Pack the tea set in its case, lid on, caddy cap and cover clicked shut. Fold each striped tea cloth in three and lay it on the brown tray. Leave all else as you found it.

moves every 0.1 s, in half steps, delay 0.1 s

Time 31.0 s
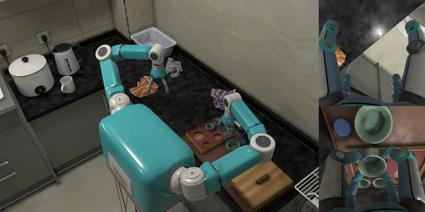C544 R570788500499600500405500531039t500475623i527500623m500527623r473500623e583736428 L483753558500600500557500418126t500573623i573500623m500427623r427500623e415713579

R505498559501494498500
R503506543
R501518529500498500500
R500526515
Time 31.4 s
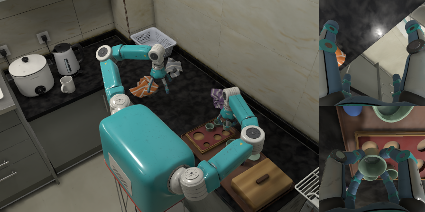C544 R571790511500600500404500528039t500475623i527500623m500527623r473500623e577736439 L483753558500600500557500418126t500573623i573500623m500427623r427500623e415714579

R499530506
R500528500
R498522499
R498516499
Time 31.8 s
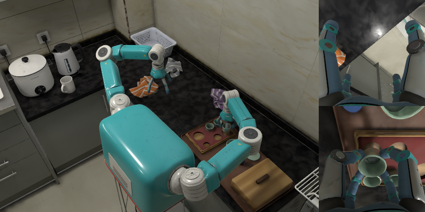C544 R571796513500600500404500528039t500475623i527500623m500527623r473500623e575740441 L483753558500600500557500418126t500573623i573500623m500427623r427500623e415714579

R499510497
R499504497
hold
hold
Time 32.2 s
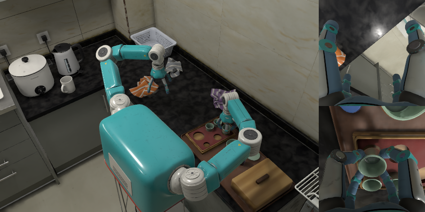C544 R571799513500600500404500528039t500475623i527500623m500527623r473500623e575741441 L483753558500600500557500418126t500573623i573500623m500427623r427500623e415714579

R498498499
R499500502
R499504502
R498506499
R499508497
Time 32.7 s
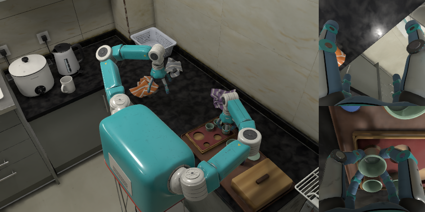C544 R571800513500600500404500528039t500475623i527500623m500527623r473500623e575742441 L483753558500600500557500418126t500573623i573500623m500427623r427500623e415714579

R498508499
R498508499
R498506499
R499504497
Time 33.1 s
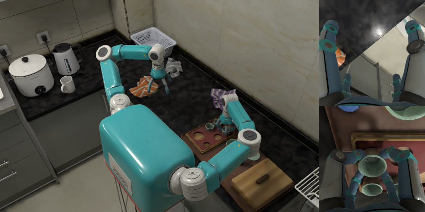C544 R571802513500600500404500528039t500475623i527500623m500527623r473500623e575743441 L483753558500600500557500418126t500573623i573500623m500427623r427500623e415714579

R501502498
hold
hold
Rm500483493
hold
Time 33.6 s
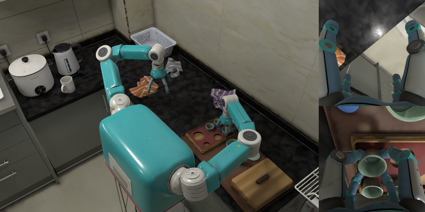C544 R571803513500600500404500528039t500475623i527500623m500527623r473500623e575744441 L483753558500600500557500418126t500573623i573500623m500427623r427500623e415714579

Rt500509497i487500495m500487495r513500496
Rt500503499i495500499m500496499r504500499
Rt500499500i501500500m500501500r499500500
Rt500498500i502500500m500502500r498500500
R498498499t500497500i503500500m500503500r497500500
Rt500496500i504500500m500504500r496500500
Rt500493500i506500500m500506500r494500500
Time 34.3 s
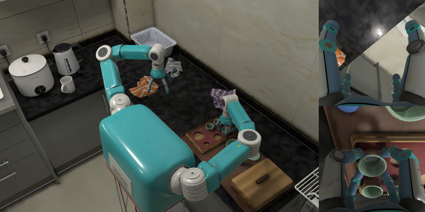C544 R571803513500600500404500528044t500472623i529500624m500529623r471500623e575744441 L483753558500600500557500418126t500573623i573500623m500427623r427500623e415714579

Rt500495500m500504500
Rr497500500
Rt500498500
Rt500498500
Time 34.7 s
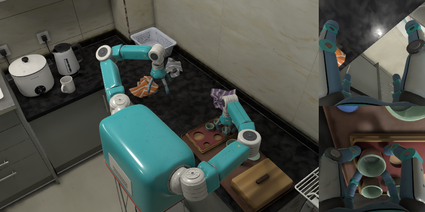C544 R571803513500600500404500528055t500466623i535500624m500534623r465500623e575744441 L483753558500600500557500418126t500573623i573500623m500427623r427500623e415714579

hold
Rt500498500
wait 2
R498486499
R498474499
R500460500
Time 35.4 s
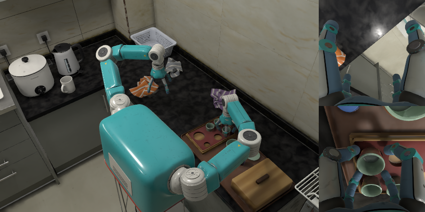C544 R571802513500600500404500528057t500465623i535500624m500534623r465500623e575743441 L483753558500600500557500418126t500573623i573500623m500427623r427500623e415714579

R499452497t500498500i503500500m500504500r497500500
R495450487e509468489
R490454474m500503500
R485470454
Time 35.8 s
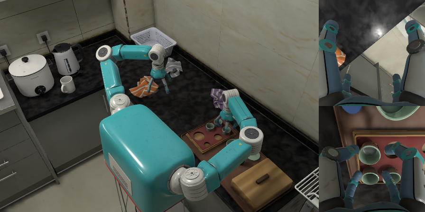C544 R570792511500600500404500528061t500463623i537500624m500537623r463500623e576738440 L483753558500600500557500418126t500573623i573500623m500427623r427500623e415714579

R479486438
R478496431
R477498429
R477498429
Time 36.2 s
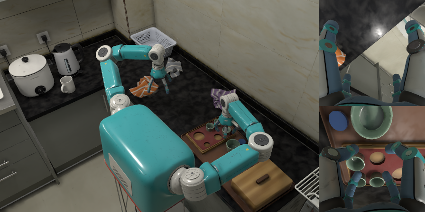C544 R566790498500600500404500528062t500463623i538500624m500537623r463500623e582736430 L483753558500600500557500418126t500573623i573500623m500427623r427500623e415714579

R477498429
R477496429
R475496428e518492444
R477498429e514492447
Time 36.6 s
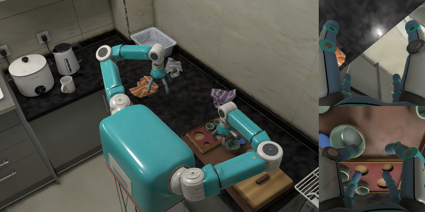C544 R561790482500600500404500528062t500463623i538500624m500537623r463500623e587736417 L483753558500600500557500418126t500573623i573500623m500427623r427500623e415714579

R477498429e513494447
R476498430e510494448
R478498431499500502500
R480498437
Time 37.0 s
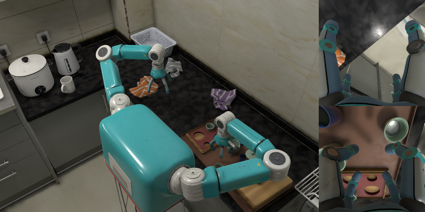C544 R556790467500600500404500528062t500463623i538500624m500537623r463500623e590734405 L483753558500600500557500418126t500573623i573500623m500427623r427500623e415713579

R481500444
R483500453
R487504464
R492512479
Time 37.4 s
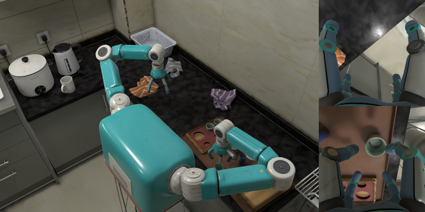C544 R552791455500600500404500528062t500463623i538500624m500537623r463500623e591733396 L483753558500600500557500418126t500573623i573500623m500427623r427500623e415713579

R495518491
R499518497
R500514500
R498506499
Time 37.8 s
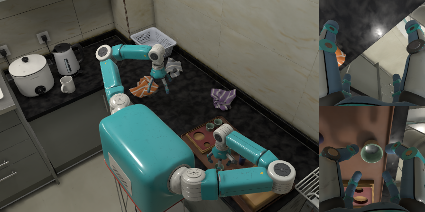C544 R551795454500600500404500528062t500463623i538500624m500537623r463500623e591736394 L483753558500600500557500418126t500573623i573500623m500427623r427500623e415713579

R498500499
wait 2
R500504500
R500510500
R498516499
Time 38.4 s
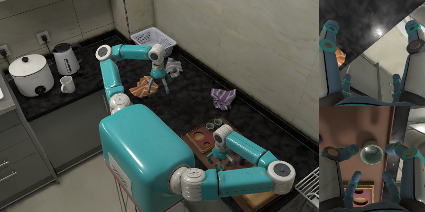C544 R551796454500600500404500528062t500463623i538500624m500537623r463500623e591737394 L483753558500600500557500418126t500573623i573500623m500427623r427500623e415713579

R498520499
R498524499
R500524500
R501518498
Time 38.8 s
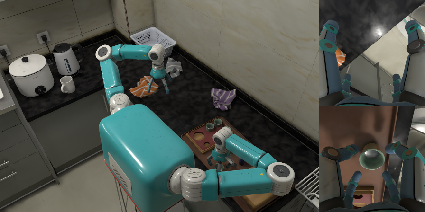C544 R551801454500600500404500528062t500463623i538500624m500537623r463500623e591740394 L483753558500600500557500418126t500573623i573500623m500427623r427500623e415713579

R499512497
R498506499
hold
hold
